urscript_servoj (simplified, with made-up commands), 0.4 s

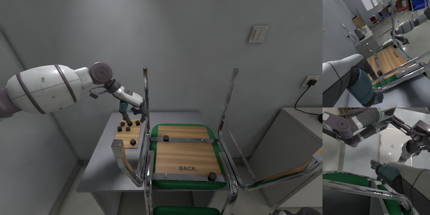R joints 10 22 23 97 111 -100 -154, 441 -319 696, 62 69 -37, -61 72 33, 0, tips 83 118 98, 33 101 130, 7 105 137. L joints 109 49 -81 97 109 -64 -43, 719 126 980, -1 0 -100, -6 100 0, 25, tips 22 -26 153, 22 -90 155, 9 -55 93. Torso joints 432. Base. Head 0 35. Camera 226 0 1402, 81 0 -58, 0 -100 0
right: servoj([0.1729, 0.3898, 0.3929, 1.6942, 1.9354, -1.7498, -2.6828])
right: rq_move(255)
right: set_thumb([0.083, 0.118, 0.098])
right: set_index([0.033, 0.101, 0.130])
right: set_middle([0.007, 0.105, 0.137])
left: servoj([1.8987, 0.8491, -1.4195, 1.6963, 1.9092, -1.1239, -0.7564])
left: rq_move(201)
left: set_thumb([0.022, -0.026, 0.153])
left: set_index([0.022, -0.090, 0.155])
left: set_middle([0.009, -0.055, 0.093])
set_torso([0.432])
set_base([0.000, 0.000, 0.0000])
set_head([0.0013, 0.6187])

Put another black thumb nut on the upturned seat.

right: servoj([0.1744, 0.3904, 0.3934, 1.6961, 1.9365, -1.7493, -2.6805])
right: set_thumb([0.084, 0.118, 0.099])
left: servoj([1.8762, 0.8936, -1.4624, 1.5812, 1.8209, -0.9834, -0.6180])
left: set_index([0.022, -0.089, 0.154])
left: set_middle([0.009, -0.054, 0.093])
set_torso([0.431])
set_base([0.000, 0.000, 0.0001])
